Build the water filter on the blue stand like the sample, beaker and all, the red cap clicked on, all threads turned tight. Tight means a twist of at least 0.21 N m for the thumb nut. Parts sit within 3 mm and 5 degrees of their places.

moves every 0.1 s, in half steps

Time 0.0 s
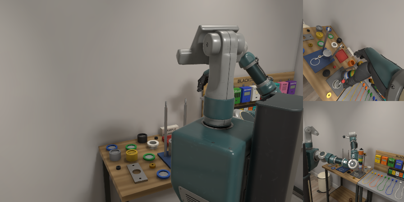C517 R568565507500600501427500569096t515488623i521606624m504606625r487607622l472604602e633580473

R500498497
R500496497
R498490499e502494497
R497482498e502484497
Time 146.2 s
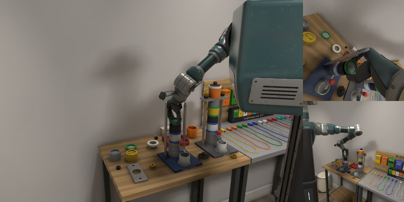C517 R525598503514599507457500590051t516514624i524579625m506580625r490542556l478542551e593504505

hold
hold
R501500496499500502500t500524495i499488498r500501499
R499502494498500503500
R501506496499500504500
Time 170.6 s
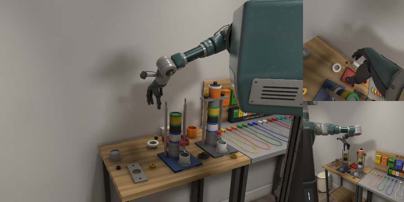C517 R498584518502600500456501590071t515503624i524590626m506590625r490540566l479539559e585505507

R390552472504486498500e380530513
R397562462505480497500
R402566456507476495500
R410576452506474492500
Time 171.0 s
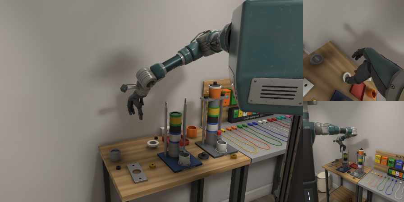C517 R477596512506600503445500583071t515503625i524590626m506590625r490540566l479539559e561512508

R416580452505474494500
R423586452507474495500
R429588454505476497500
R441580461505478497500
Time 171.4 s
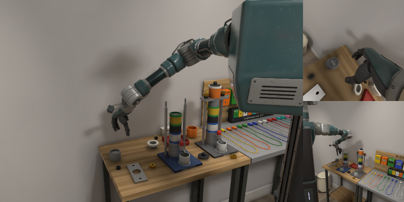C517 R460613502509599508431501572071t515503625i524590626m506590625r490540566l479539559e541522502

R454568469504484498500
R472554478504488498500
R483544486
R494534495502496501500
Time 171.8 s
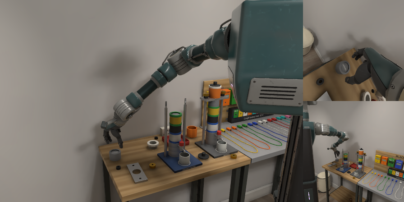C517 R453626498511599511425501566071t515503625i524590626m506590625r490540566l479539559e532530496

R498530496
R501518498
hold
hold
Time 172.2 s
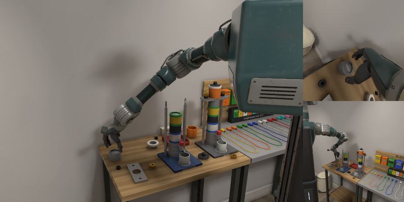C517 R452630498510599512424500565071t515503625i524590626m506590625r490540566l479539559e531532494

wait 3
R504498498
hold
hold
R502498497
hold
hold
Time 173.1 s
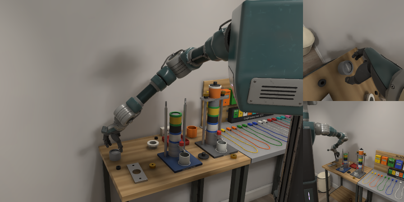C517 R453630498510599512424500565071t515503625i524590626m506590625r490540566l479539559e531532495

R500514497
R500530497500502500500
R501538496
R500530497
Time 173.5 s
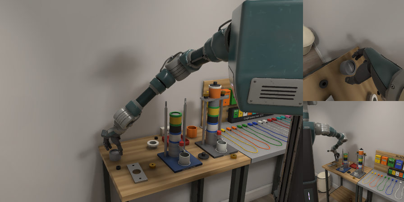C517 R452635498510599511425500566071t515503625i524590626m506590625r490540566l479539559e529535492

R502518497
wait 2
R501498498
hold
Rt500504500i499495500m500495500
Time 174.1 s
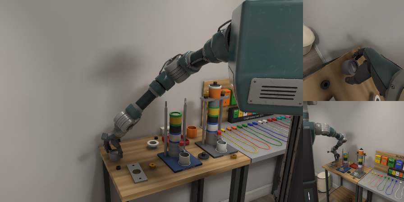C517 R452637498510599511425500566071t515503625i524590626m506590625r490540566l479539559e529536491

hold
Rt500504500m500495500
Rt500504500i500496500m500495500
Rt500504500i500495500m500495500
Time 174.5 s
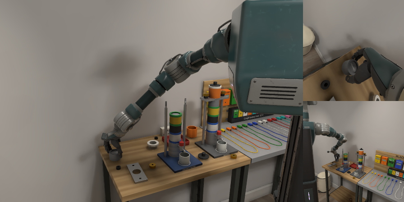C517 R452637498510599511425500566061t515508625i523585626m506584625r490540566l479539559e529536491

Rt500504500m500495500
Rt500504500i500495500m500495500
Rt500504500i500495500m500495500
Rt500504500i500495500m500498500
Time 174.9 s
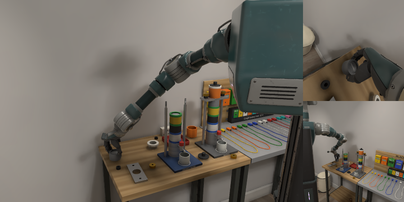C517 R452637498510599511425500566052t515511625i523578626m506578625r490540566l479539559e529536491

Ri500498500m500498500
Rt501516498i500494499m500493498r500500498l500500498
Rt502527495i499489498m500488497r500500497
R502492497t502530494i499486498m500487496l501500497
R502482497t502530493i499484497m499484496r500500497
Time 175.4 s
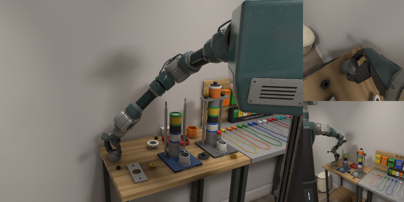C517 R452637498510599511425500566049t515514624i524578625m507577625r490540563l479539557e529536491

R502466497r500500497l501501497
R504448495
R508422493i498484497r500500497l500500498
R511398489l500500498e522442533
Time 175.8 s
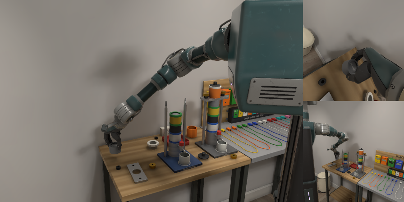C517 R453625497510599511425500566048t516514624i524577625m506577625r491540560l479540554e532531495

R513380487r499500497l500500498
R516374487
R521380489
R529396495501504498500r500501499l500501499
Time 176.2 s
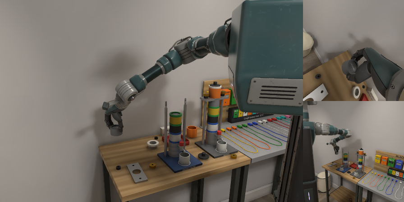C517 R457601495509599512425499566048t516514624i524577625m506577625r490540558l479540552e540518502

R540420504501510498500
R553442514500516500500
R571454526500518500500r500501499l500501499
R590454538500520500500
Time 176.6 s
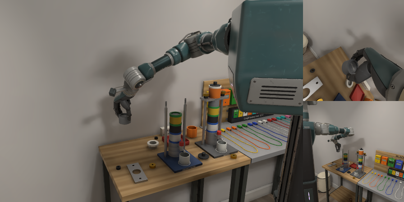C517 R469589499511599511432499573048t516514624i524577625m506577625r490541557l478541551e550513506

R602450545498518499500
R607448546498516499500t501530493r500502499
R607446546500514500500
R607448546501514498500
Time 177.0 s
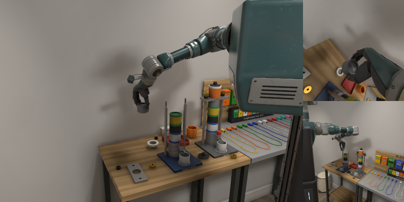C517 R490579509511599510441499581048t515514624i524577625m506577625r490543556l478542551e572507509

R607452539501514498500
R607458529500514500500
R603468512500516500500
R592482493500516500500e583492476
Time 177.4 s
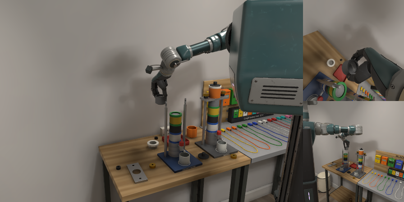C517 R511572515512599508450499586048t515514624i524577625m506577625r490543556l478542551e595503505

R576496478500516497500e563498478
R561506471498512499500
R548514464501508498500
R536524454500504500500
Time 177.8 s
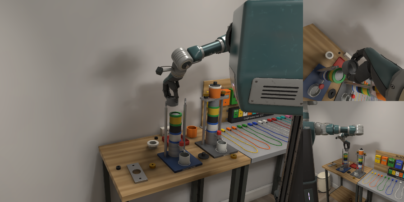C517 R523574509513599508456499590048t515514624i524577625m506577625r490543556l478542551e605502501

R523530455
R513530467
R506522482
hold
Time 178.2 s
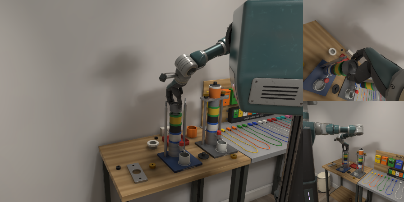C517 R526579503513599507457500590048t515514624i524577625m506577625r490543556l478542551e604502501

R501502496
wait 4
R500498497
hold
hold
R498500499
R498502499
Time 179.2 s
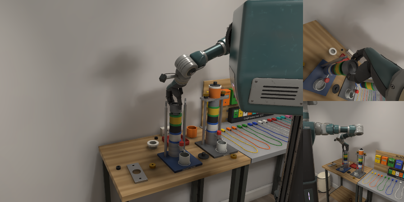C517 R525580503513599507456500590048t515514624i524577625m506577625r490543556l478542551e604502501

R498508499
R500514497
R501516498
R501516498
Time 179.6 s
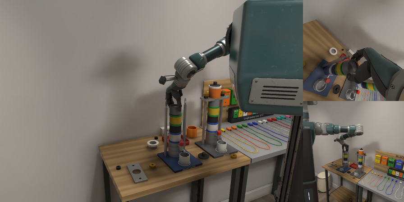C517 R525582503513599507456500590048t515514624i524577625m506577625r490543556l478542551e602502502

R502512497
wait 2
R502504497t501515498i499492499m501492498
R502500497t501500500i500499500m500499500
Rt500499500i500501500m500501500
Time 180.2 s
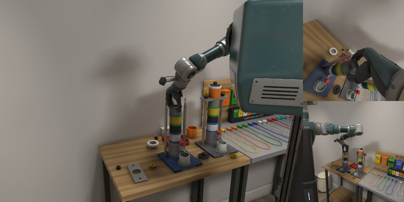C517 R525583503513599507456500590050t515513624i524578625m506577625r490543556l478542551e602502502

Rt500499500i500502500m499502500
Rt500499500i500502500m500502500
R500496497t500498500i500503500m500503500
R500482497t500494500i500509500m500508500r500498504l500499503
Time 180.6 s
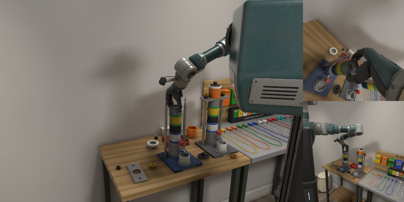C517 R525582503514599507456500590056t515510624i524581625m506581626r490543556l478542551e602502502

R500464500t500490500i500512500m500512500
R499450504t500492500i500509500r500498507l501498506
R495448506500502500500t500496500m501505500e520504490
R485460503500506500500l500500503
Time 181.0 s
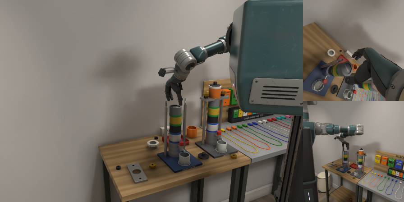C517 R525573505513599507457500590075t515502624i524592626m506591626r490541563l479539557e606502500

R472478496500510500500r500500502l500500502
R451500482499522502500r500500502l500500502
R426514467500534503500
R410526459499544504500r500500502
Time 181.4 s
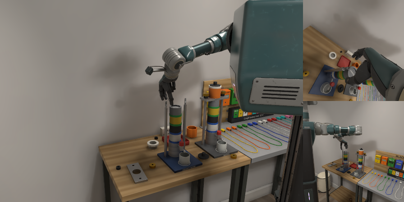C517 R514574501513599503474500597075t515502624i524592626m506591626r490541565l479539559e592504506

R406532454501548506500
R417540453501550506500
R430546453501548506500
R446558452501552506500e382530486
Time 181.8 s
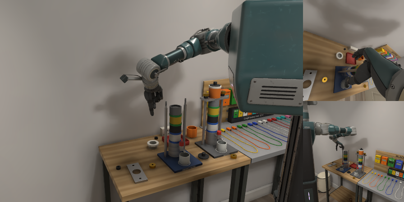C517 R497582492510600498508501600075t515502624i524592626m506591626r490541566l479539559e561510508

R454568451502554507500e392532479
R463578450502558507500
R469578452502558507500
R476574453502558507500
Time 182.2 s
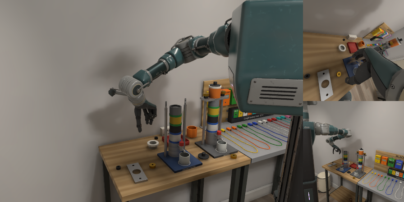C517 R489598482505600495547502588075t515502624i524592626m506591626r490541566l479539559e540518503

R477566454504558508500
R481558457505560507500
R481550460503560505500
R481544462503556505500
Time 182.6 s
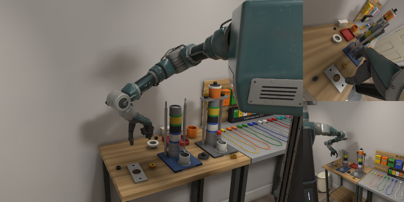C517 R485610474499600496579503562075t515502624i524592626m506591626r490541566l479539559e530528496

R484540465505552504500
R488540470505544504500
R491542475503536502500
R492554484502522501500
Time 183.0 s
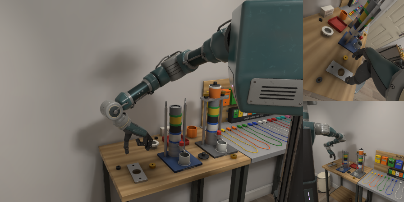C517 R482619469497600499593503536075t515502624i524592626m506591626r490541566l479539559e525535490

R493570489502510501500
R497580495
R498576496
R500560497
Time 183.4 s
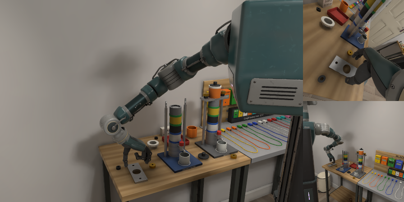C517 R481634468497600499594503534075t515502624i524592626m506591626r490541566l479539559e522542483

R500540497
R501518498
hold
R501500498
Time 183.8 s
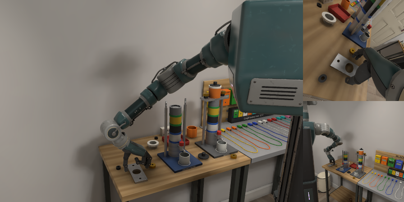C517 R480638468497600499594503534075t515502624i524592626m506591626r490541566l479539559e521545481

hold
hold
R502508497500502500500
R505520497
R505526497
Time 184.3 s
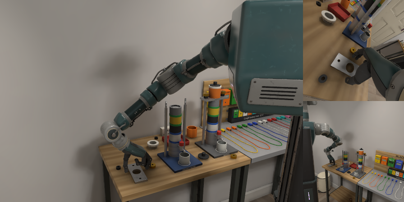C517 R481640468497600499594503533075t515502624i524592626m506591626r490541566l479539559e521546480

R502522497
hold
R501504498
hold
hold
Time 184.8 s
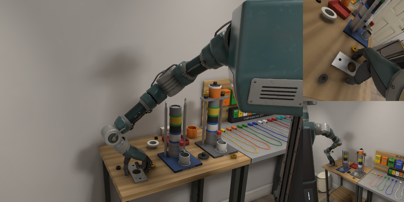C517 R481643468497600499594503533075t515502624i524592626m506591625r490541566l479539559e520548478

R502500497t500503500i500498500m500497500
Rt500505500i500496500m500495500
Rt500505500i500495500
Rt500505500i500496500m500495500
Rt500505500i500495500m500495500
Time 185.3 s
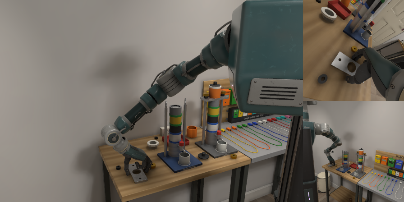C517 R481643468497600499594503533065t515507624i524587625m506588625r490541566l479539559e520548478

Rt500505500i500495500m500495500
Rt500504500i500495500m500495500
Rt500504500i500495500m500495500
Rt500499500i500495500m500495500
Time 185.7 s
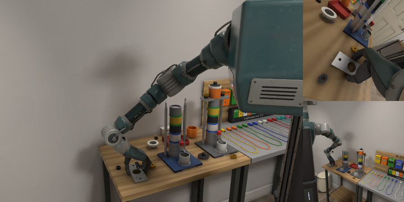C517 R481643468497600499594503533055t515512624i524581626m506583625r490541566l479539559e520548478

Ri500495500m500495500
Ri500501500m500495500
Ri500501500m500495500
Rt500505500i500498500m500499500
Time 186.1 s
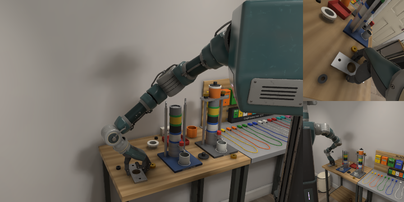C517 R481643468497600499594503533055t515509624i524580626m506578625r490541566l479539559e520548478

Rt501516499i499492499m500494499r500500498l500500499
Rt502525496i499487498m500490497r500500497l501500497
Rt502527496i499487498m500487497
R501498498t502527495i499485498m499486497r500500497
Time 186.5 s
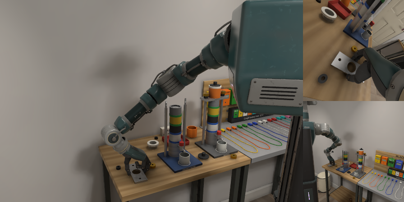C517 R481643468497600499594503533051t515513624i524578625m507578625r490541563l479539556e520548478

R501490498r500500497l500500498
R501476498l500500498
R501460498r499500497l500500498
R501444498m500487496l500501498
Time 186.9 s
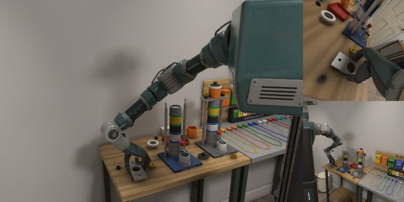C517 R481638468497600499594503533050t515512624i524577626m506578625r490540560l479540554e521546480

R501414498r500501497l500501498
R503388500
R503370500t501528495r500501498l500501498
R504366498e513434541
